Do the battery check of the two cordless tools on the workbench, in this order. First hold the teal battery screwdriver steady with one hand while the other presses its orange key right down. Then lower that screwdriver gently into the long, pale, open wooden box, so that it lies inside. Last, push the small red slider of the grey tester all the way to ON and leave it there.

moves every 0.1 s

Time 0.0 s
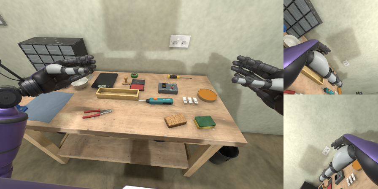C542 R605566365418490556557497582168t526481716i537682718m507683719r478684713l451681680e664647193 L424572388597492524522484404168t526519716i537318718m507317719r478316713l451319680e343660249

R500501498 L500501498
hold
hold
Re502497518 L499501499e505495512
R501501498e501494516 Le506493509
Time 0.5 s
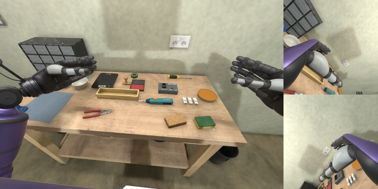C542 R605567365418489556557497582168t526481716i537682718m507683719r478684713l451681680e664648193 L424573388597492524522484404168t526519716i537318718m507317719r478316713l451319680e343661248

Re500492515 Le507491508
R501503498e500491514 Le507491507
Re500490513 Le507489506
Re500487513 Le507487505
Re500486512 Le508486505
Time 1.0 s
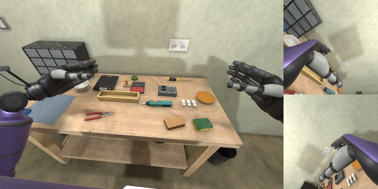C542 R605575366418489556556496582168t526481716i537682718m507683719r478684713l451681680e664648190 L424580389597492524522484404168t526519716i537318718m507317719r478316713l451319680e346664244

Re500484512 Le509485505
Re500483512 Le508484504
Re501482512 Le508483504
Re502481513 Le508482505
Re502481514 Le509482506
